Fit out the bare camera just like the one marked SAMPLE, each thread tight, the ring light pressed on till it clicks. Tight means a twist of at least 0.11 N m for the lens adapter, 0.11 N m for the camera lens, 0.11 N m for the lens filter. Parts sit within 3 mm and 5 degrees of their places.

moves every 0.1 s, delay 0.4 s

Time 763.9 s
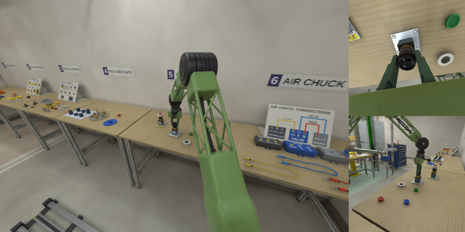C527 R500641468500600500589500455038e521514374

R500501500500540500500
R500501500500540500500
R500501500500541500500
R500501500500541500500
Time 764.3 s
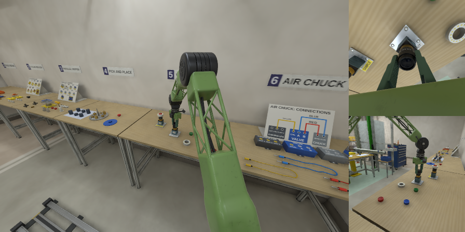C527 R500641468500600500548500412038e521514374

R500501500500540500500
R500501500500540500500
R500501500500540500500
R500501500500540500500
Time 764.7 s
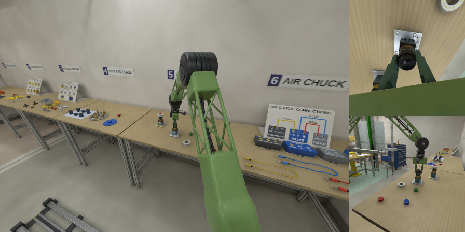C527 R500641468500600500489500401038e521513374

R500501500500541500500
R500501500500538500500
R500501500500523500500
R500501500500508500500
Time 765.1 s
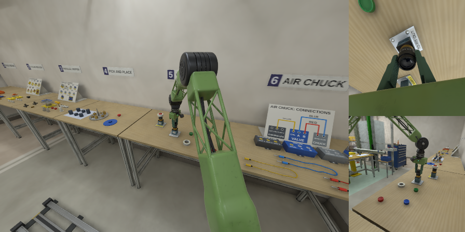C527 R500641468500600500435500424038e521513374

hold
hold
R500502500500500500510
R500502500500500500509
